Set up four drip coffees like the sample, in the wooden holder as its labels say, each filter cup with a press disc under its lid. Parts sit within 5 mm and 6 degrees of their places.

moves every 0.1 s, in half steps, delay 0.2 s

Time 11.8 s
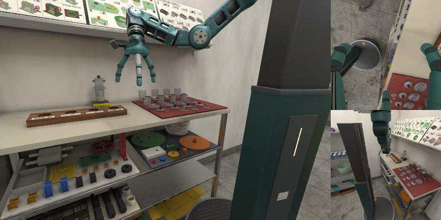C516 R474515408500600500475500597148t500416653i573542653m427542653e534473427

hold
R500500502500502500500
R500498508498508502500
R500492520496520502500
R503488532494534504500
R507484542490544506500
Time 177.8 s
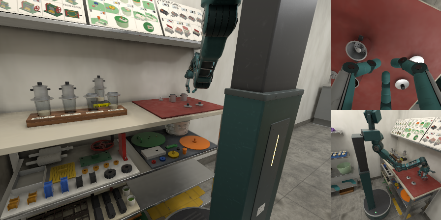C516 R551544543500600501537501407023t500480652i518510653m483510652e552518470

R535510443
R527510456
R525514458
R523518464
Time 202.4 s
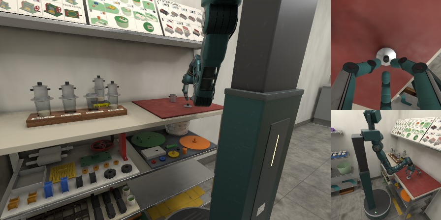C516 R541551508500600500552500415023t500480652i517510652m483510653e549538445

hold
R500514500
R500526502
R500530500
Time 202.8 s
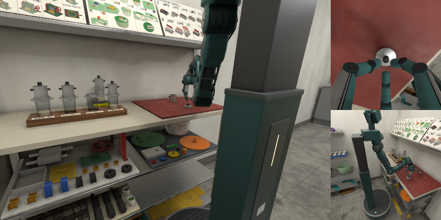C516 R541551508500600500552500415023t500480652i517510652m483510653e549538444

R500528500
R500518500
R500510500t500503500i499499501m503499500
R500506500t500505500i497498501m504497500
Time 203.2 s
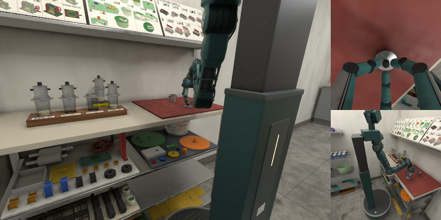C516 R541557509500600500552500415023t500480652i517510652m483510653e549539441

Rt500505500i496498500m505497500
Rt500505500i495497500m505497500
Rt500505500i495497500m505497500
Rt500501500i495497500m501499500
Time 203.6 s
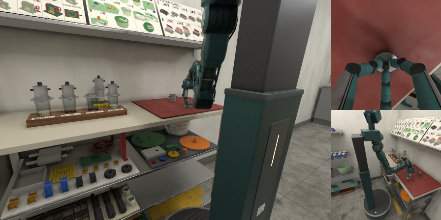C516 R541558509500600500552500415016t500484652i515509653m486508653e548540440

Rt500503498i495497497m506497497
R500500500t500508495i490494493m511494493
R498488502
R496474504500498500500
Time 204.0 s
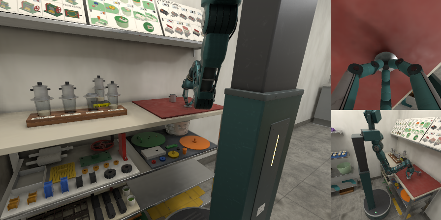C516 R542558508500600500552500415012t500486653i513507654m488507653e548540440

R486464520500490500500t500507497
R479462534500482500500
R479470536500480500500
R479478534500482500500m510494494
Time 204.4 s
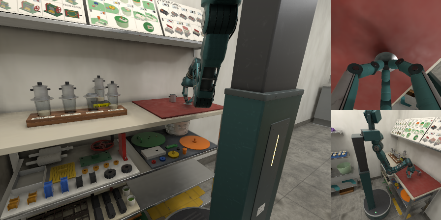C516 R540553510500600500555500416010t500487652i512507652m489506652e548538444

R475478540500478500500t500508496i490494494
R467474553500472500500m511494494
R461470563500468500500i489494494
R457468571500464502500
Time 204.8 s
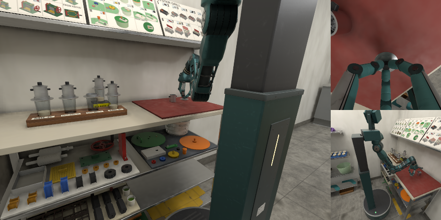C516 R535548519500600500567500426010t500487652i512507652m489506652e547532455

R455466573500462502500t500509495i488493493m513492492
R455466571502462500500t500510495i487492492
R459472565502464500500
R465482557502470502500m513492492
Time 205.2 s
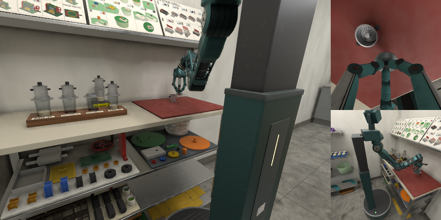C516 R526541533500600499584499446010t500487652i512507652m489506652e544519469

R475496540502480502500
R486508524502488500500
R494508510
R498502502
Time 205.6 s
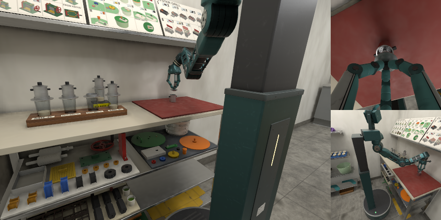C516 R518538546500600500594500467010t500487652i512507652m489506652e540505480

hold
hold
R502512498
R502526498
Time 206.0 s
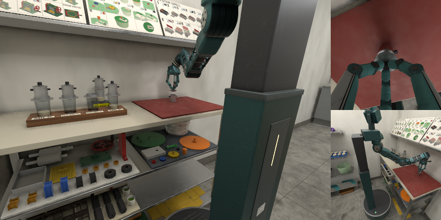C516 R518538547500600500595500468010t500487652i512507652m489506652e540505480

R500528498
R500524498
R500520500
R500514500t500507497i490494495m510494494
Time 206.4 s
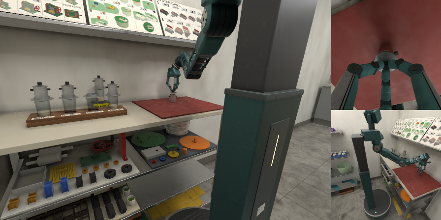C516 R518542547500600500595500468010t500487652i512507652m489506652e540507479

R500510500t500502499i497498498m504498498
R500506500t500499500i501500500m499500500
R500504500t500499500i501501500m499501500
Rt500498500i501501500m498501500
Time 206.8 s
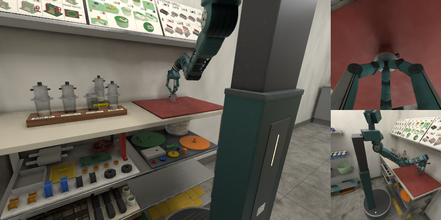C516 R518546546500600500595500468011t500487652i512507652m489507652e540508478

Rt500498500i502501500m498501500
Rt500495500i504502500m495503500
hold
hold
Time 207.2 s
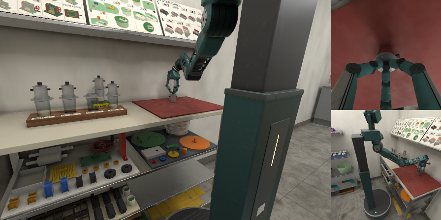C516 R518546546500600500595500468016t500484652i515509652m486508652e540508478

R500484500
R500470500t500497500i502501500m497501500
R500466500500494500500t500491500i507504500m493504500
R500472500500488500500t500486500i512507500m489507500
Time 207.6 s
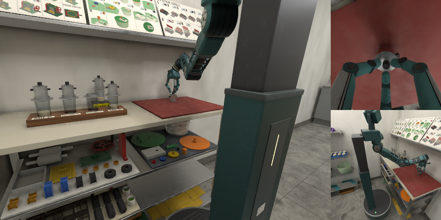C516 R518544546500600500595500468024t500480652i518510652m482510653e540508478

R500486500498480500500t500483500i515509500m485508500
R500498500498474500500t500487500i513507500m487507500
R500504502500470500500
R500506502500468500500
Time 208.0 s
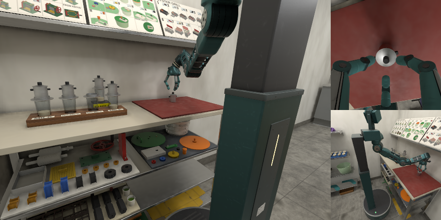C516 R518540546500600500598500479054t500464652i530517652m470517653e540504480

R500504500500474500500
R500504500500484500500
hold
hold
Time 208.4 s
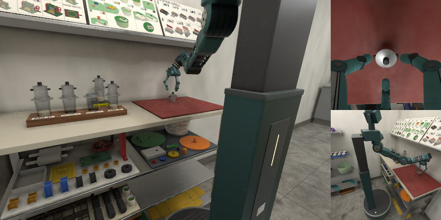C516 R518541547500600500600500499066t500459652i536521652m464521653e541500483

hold
R500520500500498500500
R500542500
R500556498
